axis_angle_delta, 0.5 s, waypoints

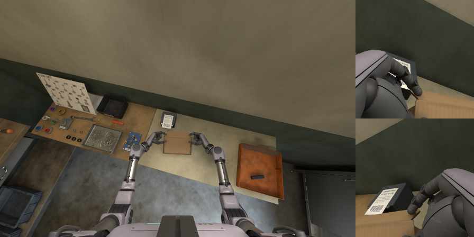R 392 -94 138, 11 86 -49, 99 -13 -1, 18, tips 15 24 125, 23 70 126, 5 44 74, -11 40 66, -27 37 59. L 399 96 137, 6 -87 -49, -100 -8 1, 19, tips 15 -23 124, 23 -70 126, 5 -43 74, -11 -40 66, -27 -38 60. Base. Head 0 69. Camera 216 0 1000, 36 0 -93, 0 -100 0

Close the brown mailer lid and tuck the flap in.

right position: 0.3 0.5 -0.5; rotation: -0.41 0.72 0.55 20.5; gripper: 1.9; thumb: 0.0 -0.1 0.0; index: 0.0 0.0 0.0; middle: 0.0 0.0 0.0; ring: 0.0 0.0 0.0; little: 0.0 0.0 0.0
left position: 0.5 -0.6 -0.5; rotation: 0.44 0.64 -0.63 21.2; gripper: 1.9; thumb: 0.0 -0.1 0.0; index: 0.0 -0.1 0.0; middle: 0.0 0.0 0.0; ring: 0.0 0.0 0.0; little: 0.0 0.0 0.0
base: 0.0 0.0 0.0
